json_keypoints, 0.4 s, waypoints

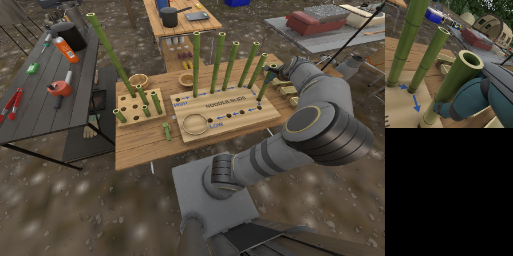R 403 -374 174, 31 4 -95, 62 -77 17, 21, tips 13 21 104, 18 55 105, 3 54 105. Base. Head -17 59. Camera 4 138 593, 50 -15 -85, -29 -96 0
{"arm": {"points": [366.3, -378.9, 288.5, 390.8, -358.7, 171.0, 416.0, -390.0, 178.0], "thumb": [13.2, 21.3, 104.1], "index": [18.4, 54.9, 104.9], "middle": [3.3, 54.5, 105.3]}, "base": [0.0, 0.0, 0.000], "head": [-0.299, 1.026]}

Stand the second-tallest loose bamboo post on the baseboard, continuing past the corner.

{"arm": {"points": [369.1, -377.1, 279.1, 395.4, -365.1, 161.9, 411.6, -385.3, 166.4], "thumb": [14.1, 37.7, 99.2], "index": [17.6, 45.2, 102.0], "middle": [3.7, 48.3, 103.1]}, "base": [0.0, 0.2, 0.000], "head": [-0.296, 1.027]}
